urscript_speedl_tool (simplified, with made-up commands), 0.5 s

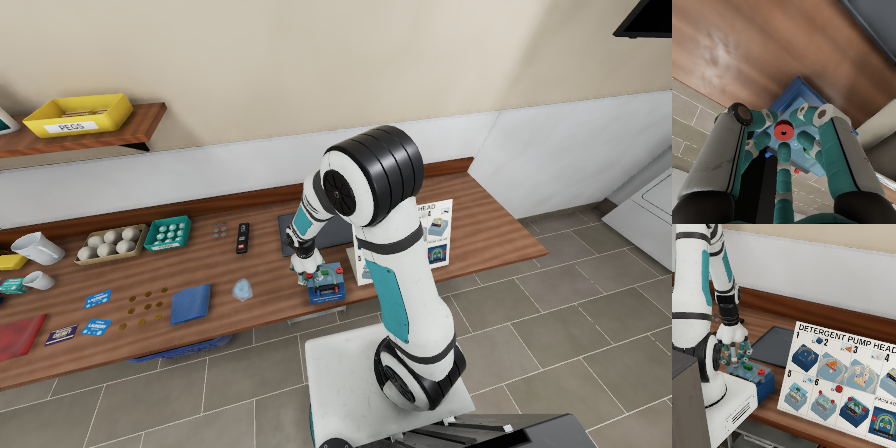R -98 760 401, 0 100 0, 100 0 -6, 35, tips 0 -25 147, 24 -8 146, 15 20 146, -15 21 146, -24 -7 147. Base. Camera 881, 0 76 65, 100 0 0

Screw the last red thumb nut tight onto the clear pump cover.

speedl(in_tool([0.005, -0.003, -0.129, 0.29, 0.32, 0.00]), a=5)
rq_move(174)
set_thumb([0.000, -0.011, 0.000])
set_index([0.011, -0.003, -0.001])
set_middle([0.007, 0.007, -0.002])
set_ring([-0.007, 0.010, 0.000])
set_little([-0.011, -0.004, 0.000])
set_base([0.000, 0.000, 0.000])
